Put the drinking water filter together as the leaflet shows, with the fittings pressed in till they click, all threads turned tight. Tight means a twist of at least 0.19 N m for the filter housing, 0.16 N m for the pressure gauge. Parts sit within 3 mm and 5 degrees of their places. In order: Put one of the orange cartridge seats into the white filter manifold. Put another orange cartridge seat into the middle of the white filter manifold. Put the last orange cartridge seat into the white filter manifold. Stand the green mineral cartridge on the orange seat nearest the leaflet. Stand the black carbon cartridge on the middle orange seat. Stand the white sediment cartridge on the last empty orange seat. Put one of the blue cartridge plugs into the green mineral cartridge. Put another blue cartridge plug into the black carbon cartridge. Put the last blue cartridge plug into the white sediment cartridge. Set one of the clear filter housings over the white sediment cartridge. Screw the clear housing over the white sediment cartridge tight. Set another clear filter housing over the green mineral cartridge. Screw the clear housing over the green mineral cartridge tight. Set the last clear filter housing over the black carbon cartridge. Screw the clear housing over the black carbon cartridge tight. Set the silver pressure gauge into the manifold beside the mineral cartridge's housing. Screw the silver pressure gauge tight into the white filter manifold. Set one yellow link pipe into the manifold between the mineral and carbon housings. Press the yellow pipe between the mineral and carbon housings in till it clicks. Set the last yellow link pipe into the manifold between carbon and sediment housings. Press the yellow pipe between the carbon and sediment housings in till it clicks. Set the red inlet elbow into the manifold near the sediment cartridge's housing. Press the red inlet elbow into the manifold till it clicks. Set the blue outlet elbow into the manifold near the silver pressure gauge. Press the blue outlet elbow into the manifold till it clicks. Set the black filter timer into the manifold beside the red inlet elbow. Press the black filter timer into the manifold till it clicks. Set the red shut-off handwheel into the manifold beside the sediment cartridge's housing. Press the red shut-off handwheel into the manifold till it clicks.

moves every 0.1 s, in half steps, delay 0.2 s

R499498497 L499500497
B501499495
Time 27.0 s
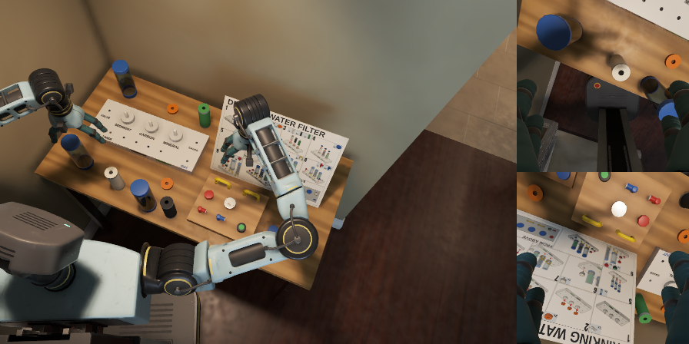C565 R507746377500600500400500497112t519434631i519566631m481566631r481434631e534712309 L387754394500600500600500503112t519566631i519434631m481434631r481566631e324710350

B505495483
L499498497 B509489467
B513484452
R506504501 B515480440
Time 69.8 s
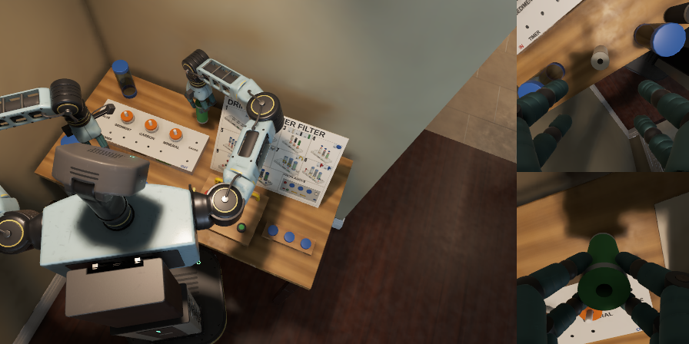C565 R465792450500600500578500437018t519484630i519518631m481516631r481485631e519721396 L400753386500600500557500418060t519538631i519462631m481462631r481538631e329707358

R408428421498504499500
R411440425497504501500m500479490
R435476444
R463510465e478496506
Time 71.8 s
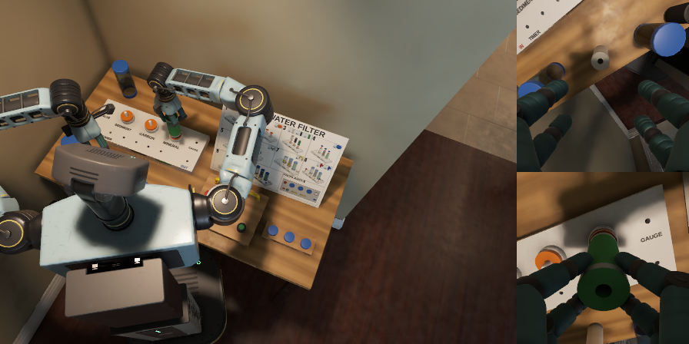C565 R444791432500600500576500435017t519484630i519518630m481516630r481485631e511719398 L399753386500600500557500418060t519538631i519462631m481462631r481538631e329707358

hold
hold
R499500497t500509497i500482493m500484493r500518492 L517506490500504500500t500495500i500505500m500505500r500495500
Rt500503499i500494498m500494498r500506498 L539514480500510500500
Rt500499500i500501500m500501500r500499500 L573528466500518500500t500495500i500505500
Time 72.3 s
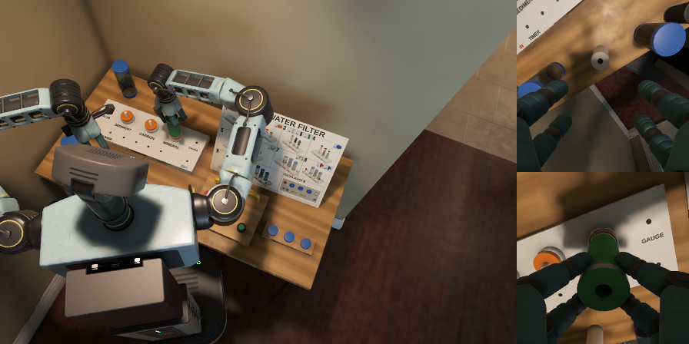C565 R444792432500600500576500435017t519484630i519518630m481516630r481485631e511719398 L399753386500600500557500418060t519538631i519462631m481462631r481538631e329707359

Rt500497500i500503500m500503500r500497500 L600538456500526500500t500495500i500505500m500505500r500495500
Rt500495500i500505500m500505500r500495500 L618544448500532500500t500495499i500507499m500508499r500492499
R501498498t499490501i500509500m500509500r500489500 L625548443501534498500t500485496i500523494m500523494r500477494e602496566
R502480496t499489501i500509500m500510500r500490500 L626552439501534498500t500495499i500508499m500508498r500492498e613498562
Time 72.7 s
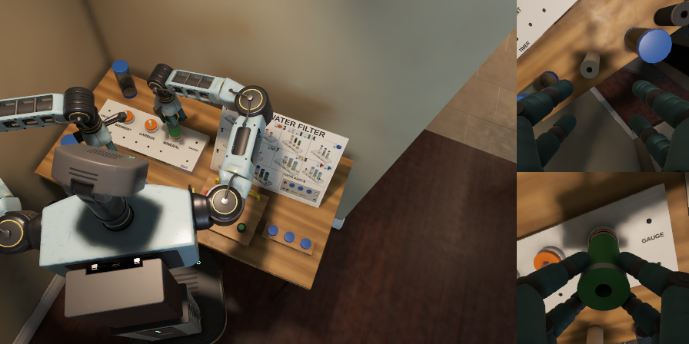C565 R444792432500600500576500435024t519481630i519521631m481519631r481481631e511719398 L413759380499600500546500411046t519531631i519469631m481469631r481531631e339707367

R503456497t499494500i500504500m500506500r500494500 L625558438501532498500t500503501i500496501m500496501r500504501
R511422494503502499500t500499500 L614572438499530497500
R524396491501504498500 L602588439499526497500
R545382487500508500500 L579606443499520497500
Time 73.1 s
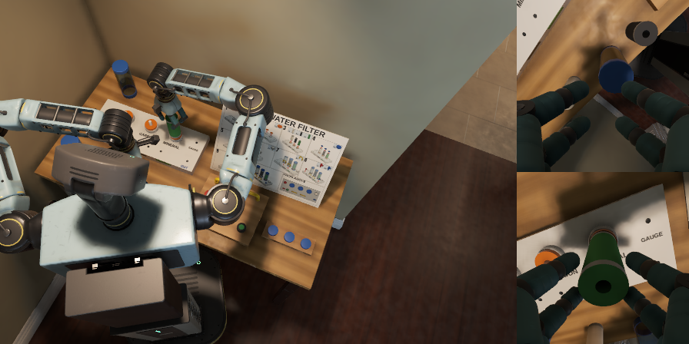C565 R445788432500600500576500435040t518472631i519528631m481527631r481473631e512717398 L431766372499600500531501405035t519527630i519476630m481476630r481524630e358707376

R568386479500512500500 L555616448501514498500
R592402474500516500500 L532606461
R609420469498518499500 L516586474
R622434465498520499500 L504554486
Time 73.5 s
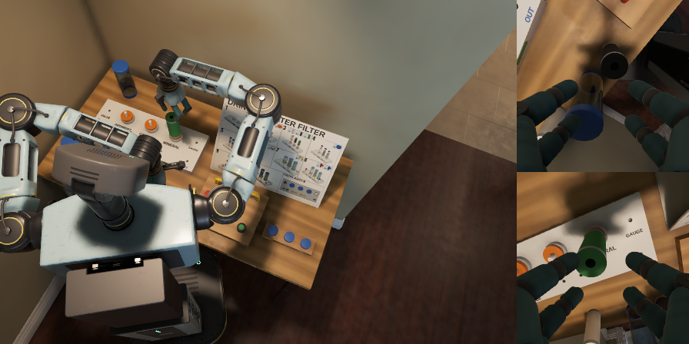C565 R454769430500600501572501431038t519473631i519528631m481527631r481473631e522710392 L444785363499600500520500402043t519530631i519470631m481471631r481530631e373714381

R627442463498520499500e598496429
R630446462498522499500
R630448460498522499500
R628450459498522499500 L499500497
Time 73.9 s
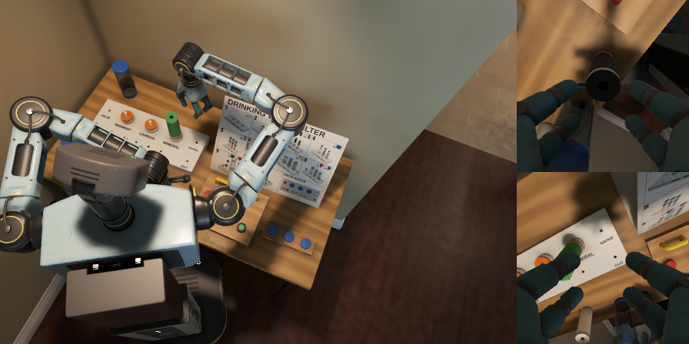C565 R472759425499600501565501424038t519473631i519528631m481527631r481473631e538709381 L445792361499600500520500402044t519530631i519470631m481471631r481530631e374717381

R622456463498520499500
R598478470497516497500
R568500479497512497500
R536510487
